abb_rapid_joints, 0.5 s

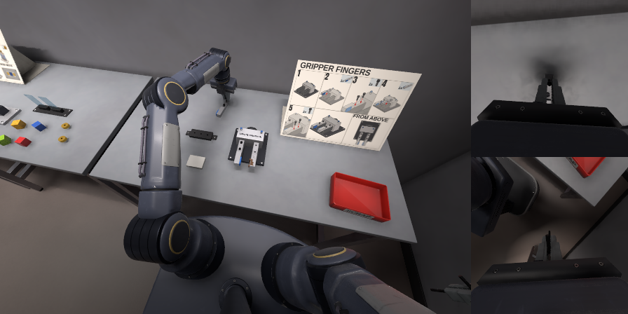R joints 61 -32 -7 122 -12 71 -105, 97 -424 198, 0 -1 -100, 64 -77 0, 4. L joints 6 65 20 39 -39 66 2, 723 221 45, 24 -3 -97, -15 -99 0, 9. Torso joints 525. Base. Head 13 58. Camera 39 15 644, 51 12 -85, 23 -97 0
T_ROB_R: MoveAbsJ [60.6,-31.9,-7.2,121.6,-12.1,71.4,-105.1], vmax, fine, tool0;
T_ROB_R: g_MoveTo 4.4;
T_ROB_L: MoveAbsJ [6.4,65.4,19.5,39.4,-39.2,66.0,1.9], vmax, fine, tool0;
T_ROB_L: g_MoveTo 8.7;
Set_torso [525.0];
Set_base [0.0,0.0,0.0];
Set_head [13.1,58.4];

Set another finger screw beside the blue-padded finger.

T_ROB_R: g_MoveTo 0.0;
T_ROB_L: MoveAbsJ [7.6,66.5,21.5,40.1,-41.5,64.9,2.8], vmax, fine, tool0;
T_ROB_L: g_MoveTo 0.0;
Set_base [0.0,-0.1,0.0];
